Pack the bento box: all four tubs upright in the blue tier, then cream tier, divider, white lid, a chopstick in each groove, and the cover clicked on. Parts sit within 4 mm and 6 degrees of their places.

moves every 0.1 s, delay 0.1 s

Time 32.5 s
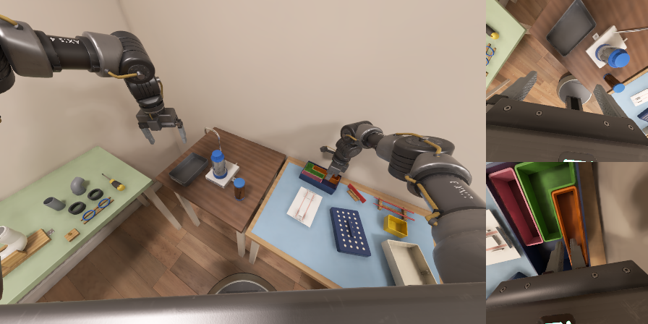C549 R612670374500600500560500580014e611574319 L432602367500600500600500503110e403513315

R500496500
R500489500
R502478499
R504468495
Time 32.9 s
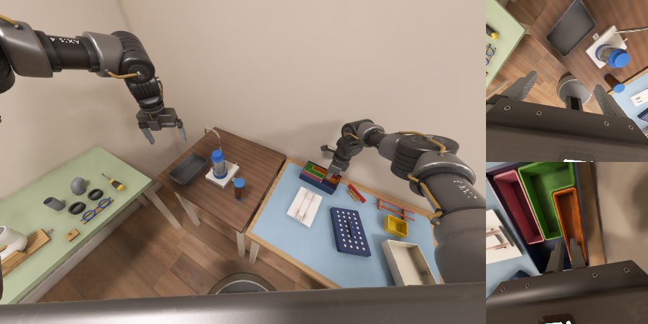C549 R612666374500600500560500580014e614571318 L432602367500600500600500503110e403513315

R511470486e529477487
R521483474499499500500
R529496464499498501519
R534501459500498501500
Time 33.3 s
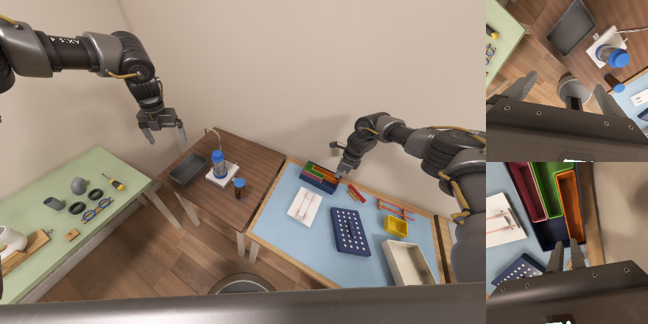C549 R620658365500600500559500581014e628564310 L432602367500600500600500503110e403513315

R536502457500498500500
R536503455
R536504456500498500500
R536505456
